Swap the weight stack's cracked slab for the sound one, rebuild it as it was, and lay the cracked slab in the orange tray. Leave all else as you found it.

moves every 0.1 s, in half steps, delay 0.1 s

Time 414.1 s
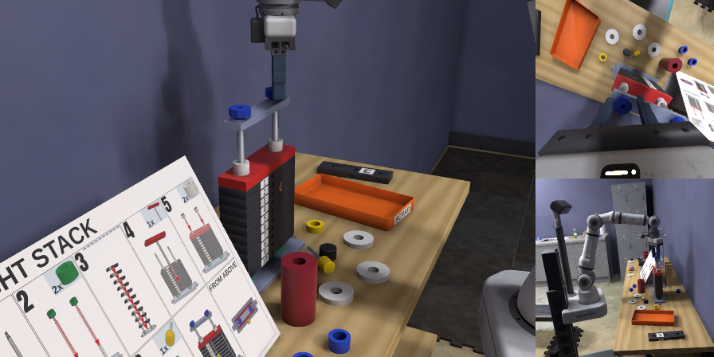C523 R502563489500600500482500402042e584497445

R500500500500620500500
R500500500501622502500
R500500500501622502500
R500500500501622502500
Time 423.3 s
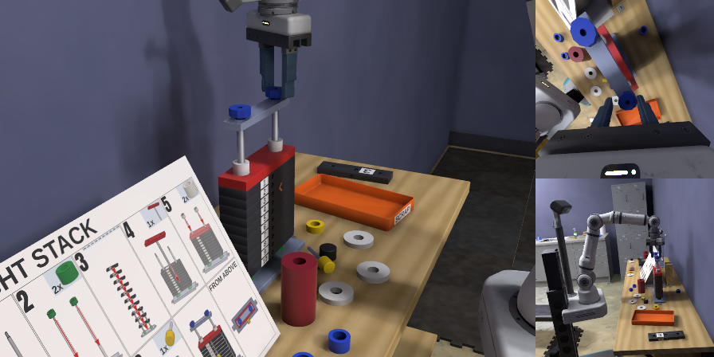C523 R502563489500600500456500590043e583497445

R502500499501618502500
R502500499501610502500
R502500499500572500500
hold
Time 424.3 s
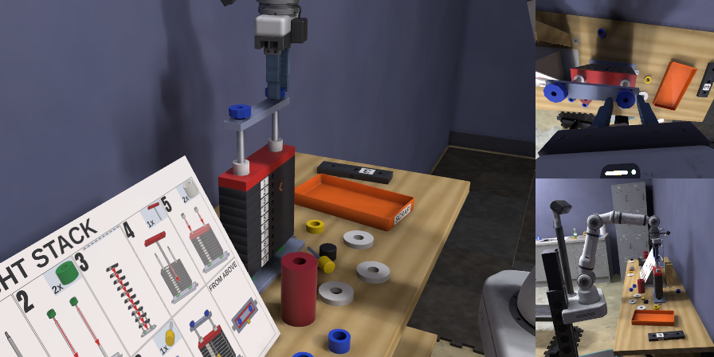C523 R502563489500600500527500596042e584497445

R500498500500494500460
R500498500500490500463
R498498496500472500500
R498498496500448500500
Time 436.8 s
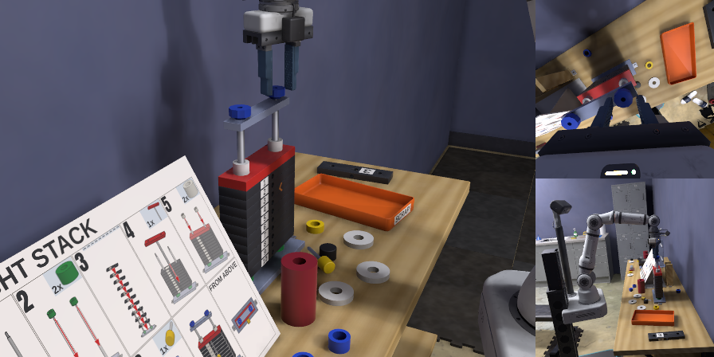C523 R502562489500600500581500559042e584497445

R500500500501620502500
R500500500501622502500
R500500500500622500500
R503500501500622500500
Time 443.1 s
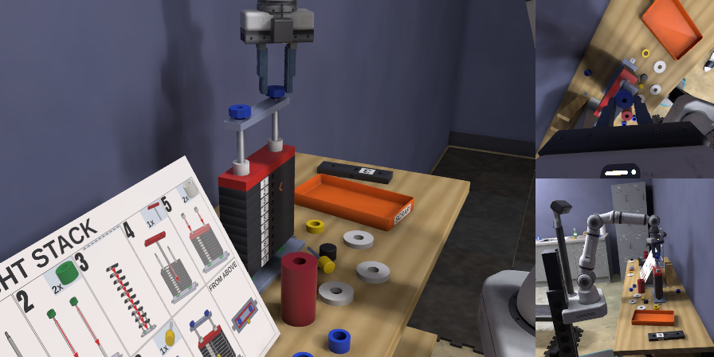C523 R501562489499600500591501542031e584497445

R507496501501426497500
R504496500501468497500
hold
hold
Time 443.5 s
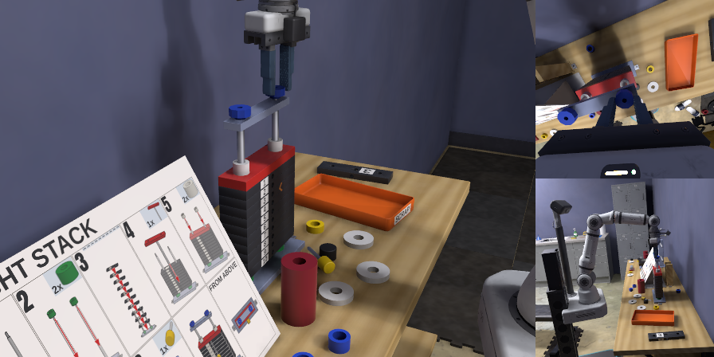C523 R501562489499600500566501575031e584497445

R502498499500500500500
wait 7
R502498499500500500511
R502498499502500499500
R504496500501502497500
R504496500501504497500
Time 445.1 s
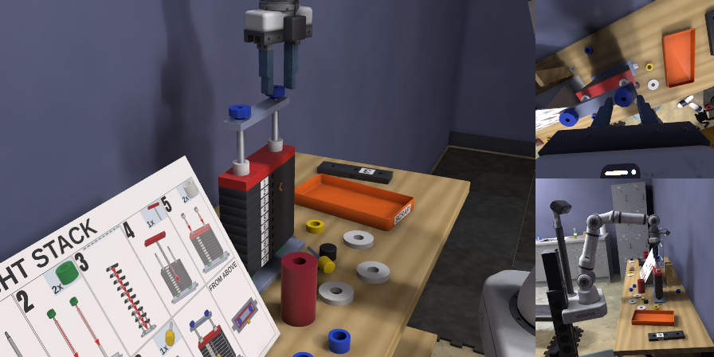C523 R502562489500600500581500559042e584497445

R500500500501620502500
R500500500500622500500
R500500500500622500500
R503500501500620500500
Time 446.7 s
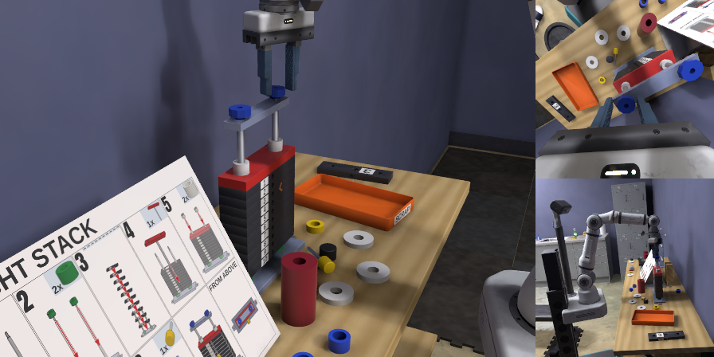C523 R502562489499600500410500456042e584497445

R500500500500622500500
R501500502501622502500
R504500503500622500500
R505500502500622500500
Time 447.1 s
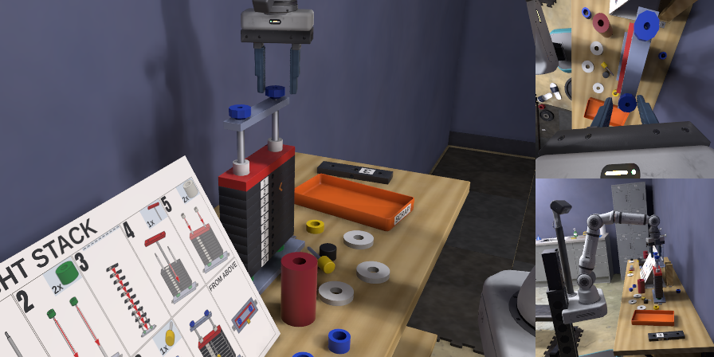C523 R501562489500600500404500527043e584497445

R504500500500622500500
R504500498500620500500
R504500498500620500500
R502500499500620500500
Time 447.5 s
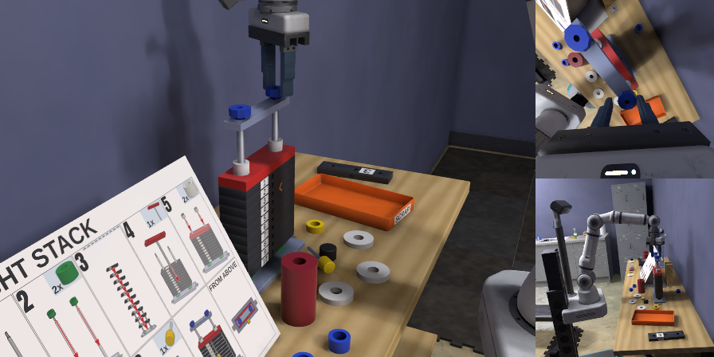C523 R502562489500600500455500590043e584497445

R502500499501612502500
R500500500501572502500
R500500500500530500500
hold
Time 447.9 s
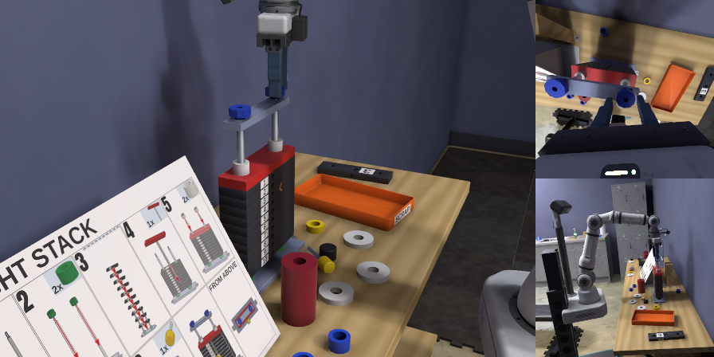C523 R502562489500600500526500596042e584497445

hold
hold
R502500499500498500460
R500500500500498500460
R500500500500494500460
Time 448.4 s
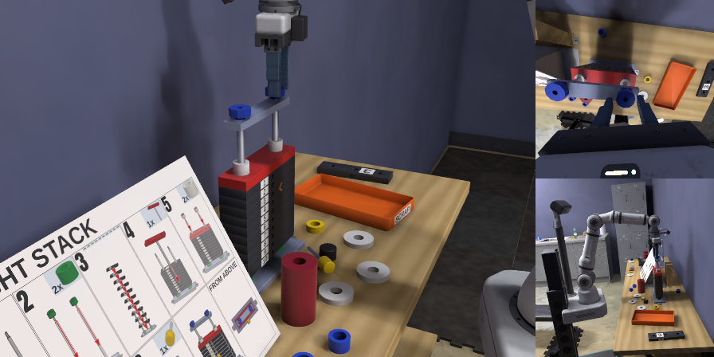C523 R502562489500600500527500596041e584497445

R500498500500486500464
R498498496500450500500
R498498496500412500500
R499498494500386500500
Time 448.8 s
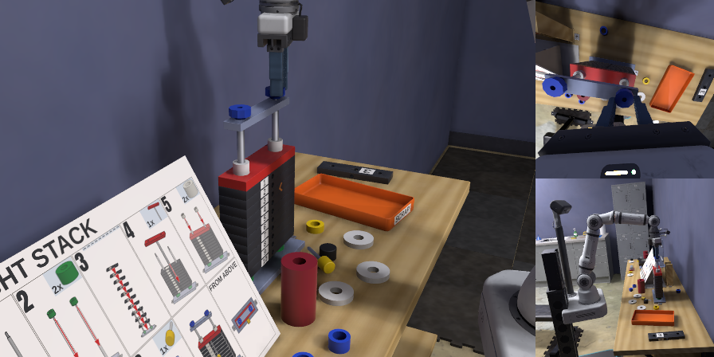C523 R502562490500600501505499600031e584497445

R498498492499378498500
R499498489499376498500
R500496487499376498500
R501496484497376499500
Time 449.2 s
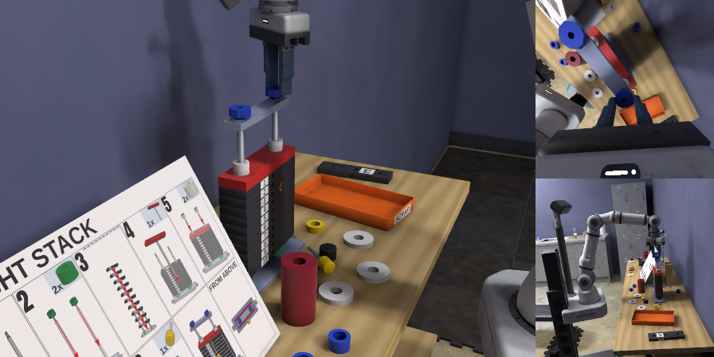C523 R502562491500600501431499572031e584497445

R503494483497376499500
R504494482496376497500
R508494480496376497500
R510494479495376496500
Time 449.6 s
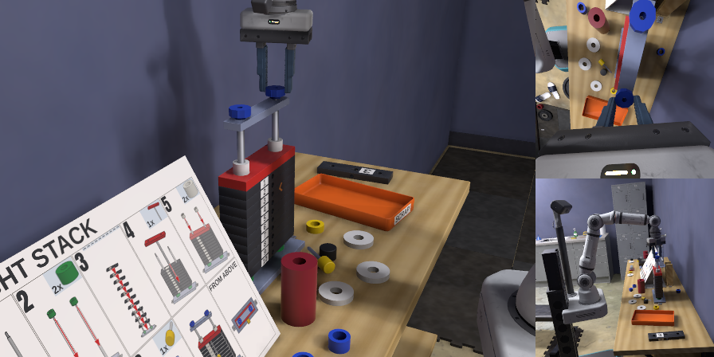C523 R500562492499600502400499497031e584497445

R512494480497378495500
R515494481496378493500
R516494483496376493500
R518494486496376493500
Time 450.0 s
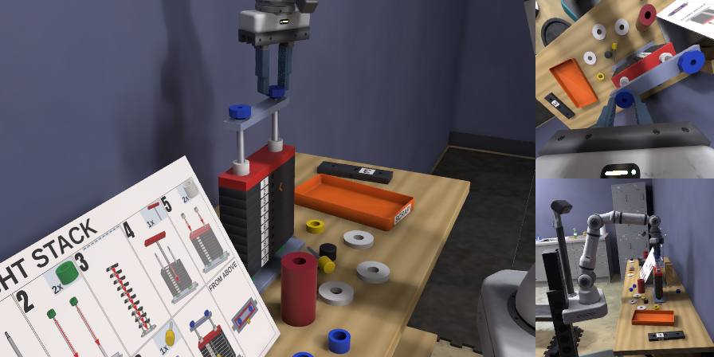C523 R500562491498600502435500424031e584497445

R520494487499378494500
R521494489499378494500
R520494492501378493500
R521494494501378493500
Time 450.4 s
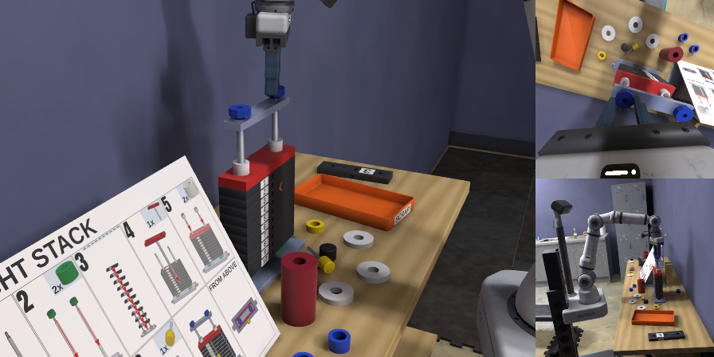C523 R499562490497600500513500401031e584497445

R521494496503378492500
R521494496502378495500
R520494499502378495500
R518494500503378496500
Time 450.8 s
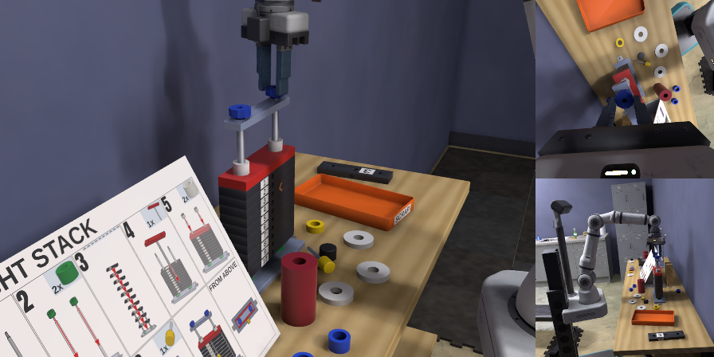C523 R500562489498600500576501434031e583497445

R516494501503378496500
R514494502503378496500
R513494503503378496500
R510494502503380496500
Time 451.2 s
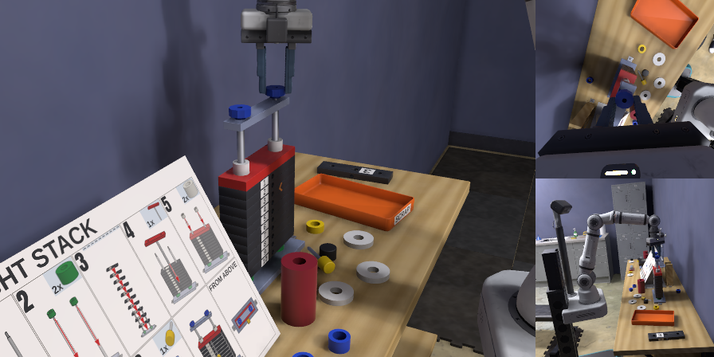C523 R501562489499600499598501522031e584497445

R508494503503388496500
R507494501501426497500
R504494500502468499500
hold
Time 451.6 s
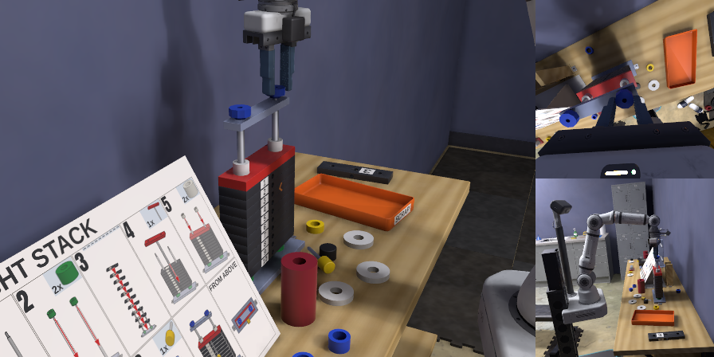C523 R501562489499600500566501575031e584497445

hold
R502498499500500500500
hold
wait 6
R502498499500500500511
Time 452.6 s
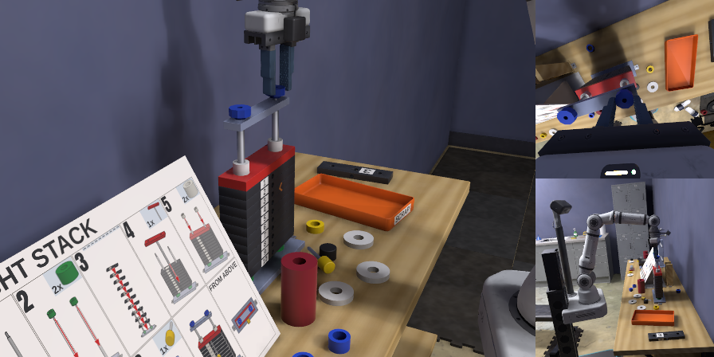C523 R501562489499600500566501576031e584497445

hold
R504496500502502499500
R503496501502504499500
R500498500500514500500
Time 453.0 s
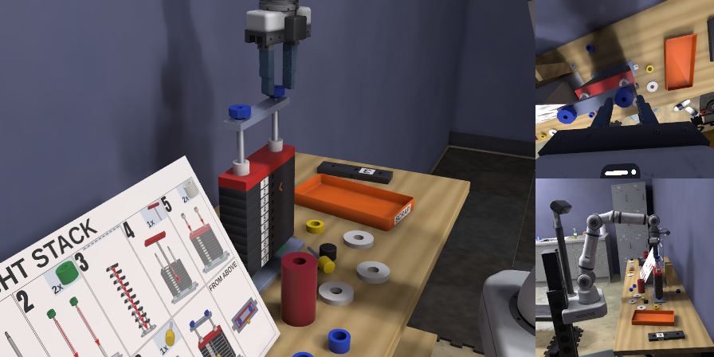C523 R502562489500600500567500575042e584497445

R500498500500550500500
R500500500500588500500
R500500500500612500500
R500500500500618500500
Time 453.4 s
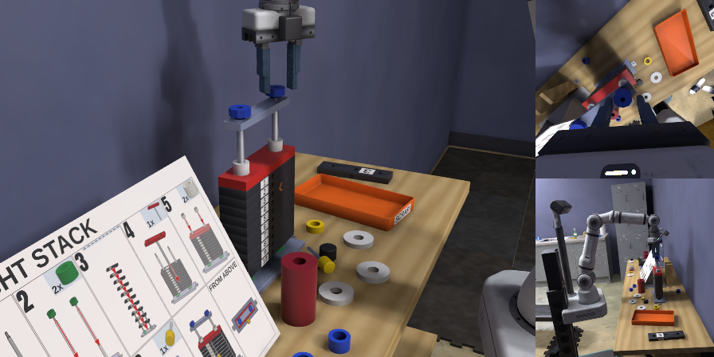C523 R502561489500600500594500533042e584497445

R500500500500620500500
R500500500500622500500
R503500501500622500500
R503500501500622500500
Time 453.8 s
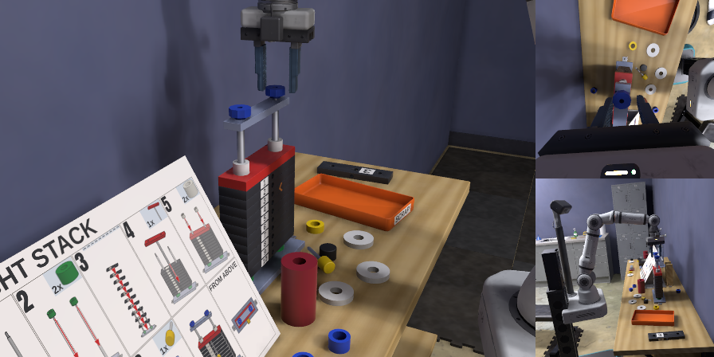C523 R502562489500600500592500462043e584497445

R503500501500622500500
R504500500500622500500
R504500500500620500500
R502500499500620500500
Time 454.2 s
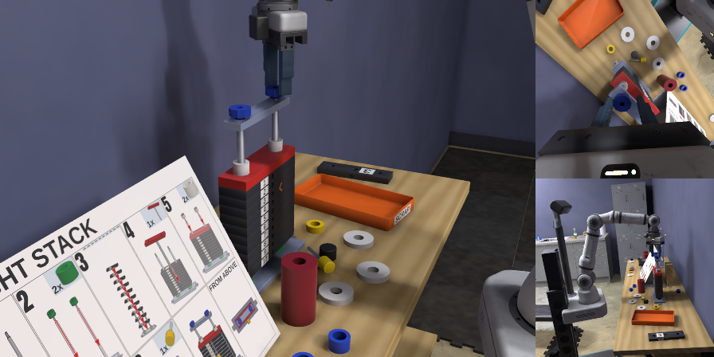C523 R502562489500600500524500403042e584497445

R500500500500622500500
R500500500501622502500
R500500500501620502500
R500500500500620500500
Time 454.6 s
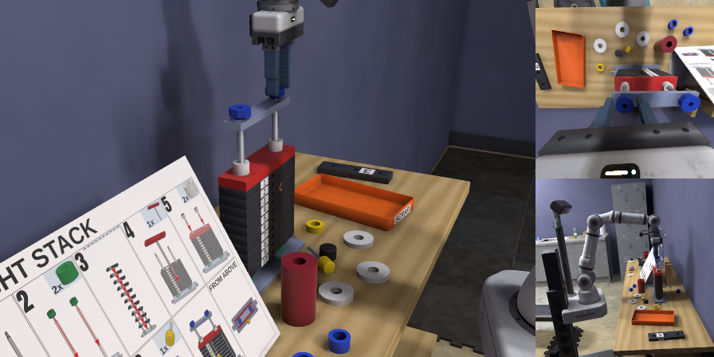C523 R502562489500600501444500417042e584497445

R500500500500622500500
R500502500500622500500
R502500499501620502500
R500500500501620502500
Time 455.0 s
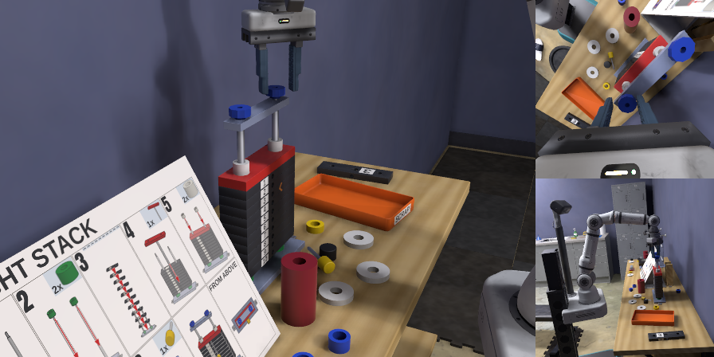C523 R502562489500600500401500486043e584497445

R501500502501622502500
R504500503500622500500
R504500500500622500500
R504500500500622500500
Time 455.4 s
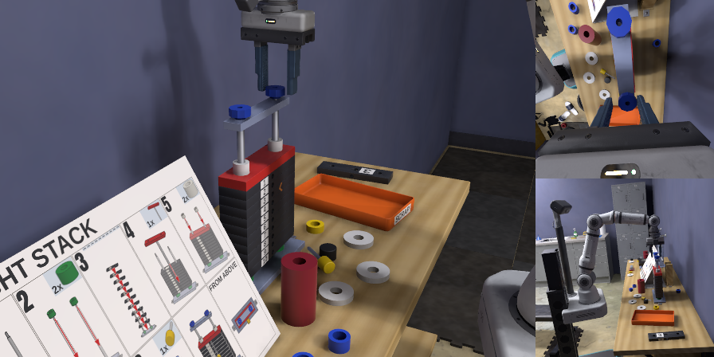C523 R502562489500600500423500564043e584497445

R504500498500622500500
R502500499500620500500
R502500499500618500500
R502500499501610502500
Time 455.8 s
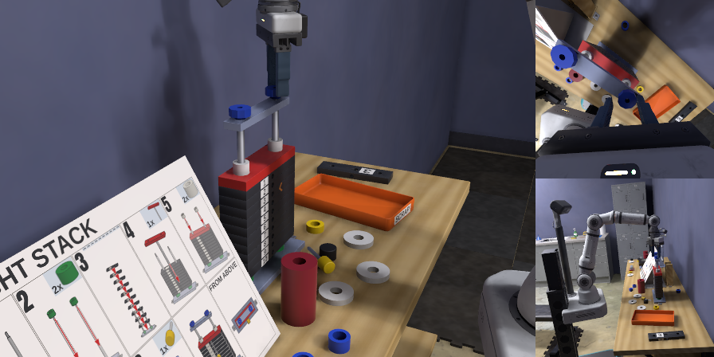C523 R502562489500600500495500600042e583497445

R500500500501572502500
R500500500500530500500
R500500500500506500500
hold
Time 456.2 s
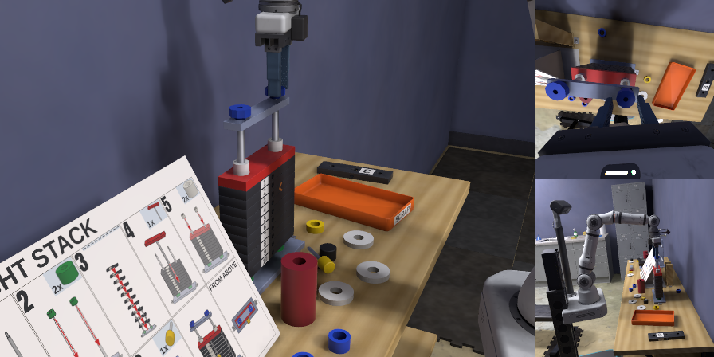C523 R502562489500600500527500596042e584497445

hold
R500498500500498500460
R500498500500496500460
R500500500500494500460
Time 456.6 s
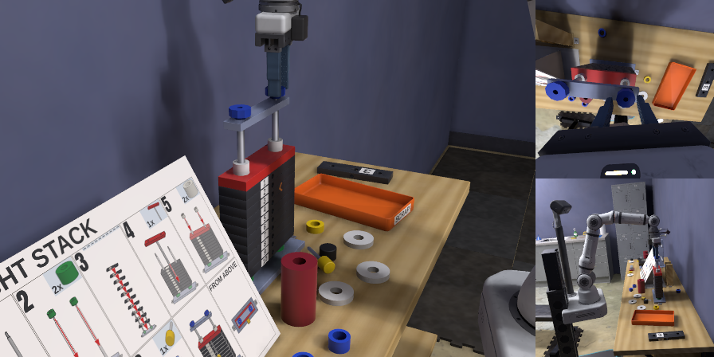C523 R502562489500600501526499597034e584497445

R501500497498486501466
R500500496500450500500
R500500496499412498500
R499500494499386498500
